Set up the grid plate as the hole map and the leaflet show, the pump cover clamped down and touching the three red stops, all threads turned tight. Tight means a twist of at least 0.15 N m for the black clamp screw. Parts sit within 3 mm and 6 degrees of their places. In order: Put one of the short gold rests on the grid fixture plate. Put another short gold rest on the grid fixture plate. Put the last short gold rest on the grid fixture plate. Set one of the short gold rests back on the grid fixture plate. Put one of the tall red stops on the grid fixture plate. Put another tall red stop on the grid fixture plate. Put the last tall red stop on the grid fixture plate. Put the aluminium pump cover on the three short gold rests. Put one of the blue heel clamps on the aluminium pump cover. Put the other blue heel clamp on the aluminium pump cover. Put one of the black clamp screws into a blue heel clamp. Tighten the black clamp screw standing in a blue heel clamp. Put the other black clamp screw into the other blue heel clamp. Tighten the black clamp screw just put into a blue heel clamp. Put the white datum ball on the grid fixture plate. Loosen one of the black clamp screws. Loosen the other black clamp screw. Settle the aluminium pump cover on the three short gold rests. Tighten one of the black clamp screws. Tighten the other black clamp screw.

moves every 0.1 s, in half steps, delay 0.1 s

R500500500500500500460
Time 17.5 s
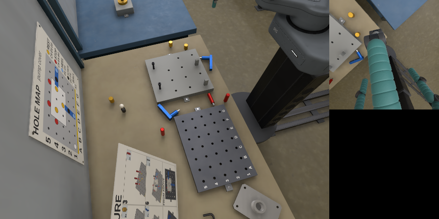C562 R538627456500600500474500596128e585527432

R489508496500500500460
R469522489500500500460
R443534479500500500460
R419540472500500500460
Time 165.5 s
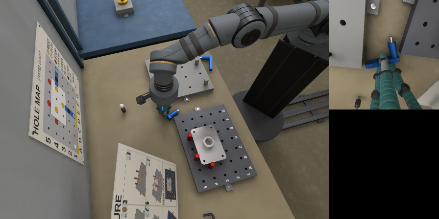C562 R491680344497600498593502463020e547590363

hold
R501480502502490503500
R503460500507478505500
R510444497516452510500
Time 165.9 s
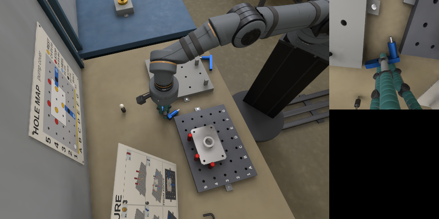C562 R491679344497600498594503465019e547589362

R521442494526428513500
R531446488531416514500
R540456486536414510500
R543466487539414507500
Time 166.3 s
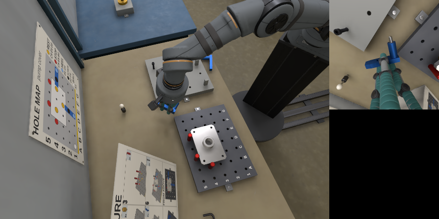C562 R494667342486599509598513513019e557574355

R544470485541414503500
R546476484546418500500
R546478484549420497500
R545482483551420493500
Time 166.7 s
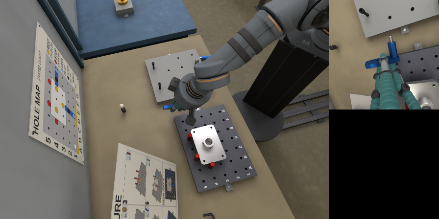C562 R504661339471593524570504571019e570563346

R546484481554422491500
R546488484557426488500
R545488483559430487500
R545488483560432483500
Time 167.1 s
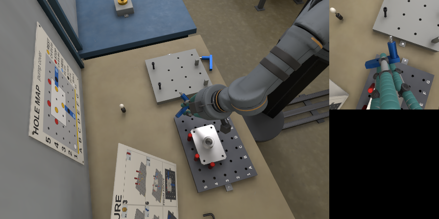C562 R514657336459583537519468593019e581560336

R546490481562434479500
R546492484565438476500
R546494484567442475500
R546496484570444473500
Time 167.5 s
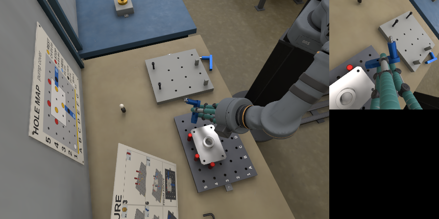C562 R523655332448570549470431566019e590562326

R548496483570448470500
R546496481572452469500
R546496481574456467500
R548500483575460466500
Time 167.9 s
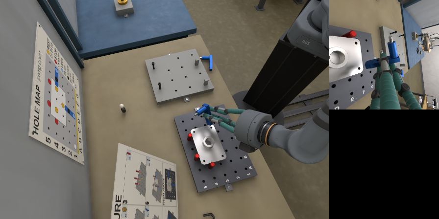C562 R533654328440553559438422507019e597569316

R549502482577464462500
R549502482579468461500
R552504482579472461500
R552506482579476458500
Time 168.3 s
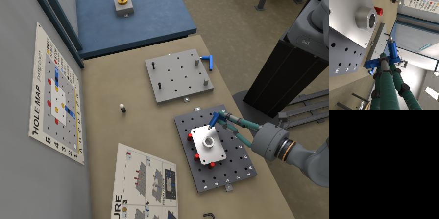C562 R544654324434534567426455450019e606581307

R551510480581480457500
R551516480581486457500
R551522480579490458500
R542528485564494465500
